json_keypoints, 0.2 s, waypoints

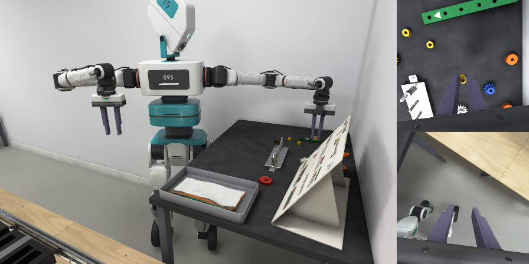R 382 -204 183, 0 -1 -100, 4 -100 1, 40. L 158 722 89, 0 1 -100, 36 93 1, 16. Base. Camera 1315 287 538, -93 -12 -35, -11 99 -3
{"right": {"points": [381.9, -202.9, 302.7, 381.1, -174.0, 182.5, 383.4, -233.5, 182.9]}, "left": {"points": [158.0, 721.2, 208.7, 164.8, 739.1, 88.8, 151.7, 705.2, 88.5]}, "base": [0.0, 0.0, 0.000]}

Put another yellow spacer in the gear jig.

{"right": {"points": [381.8, -203.1, 302.7, 381.1, -174.2, 182.5, 383.4, -233.7, 182.9]}, "left": {"points": [169.9, 697.9, 224.2, 173.6, 707.4, 104.2, 166.4, 688.8, 104.2]}}
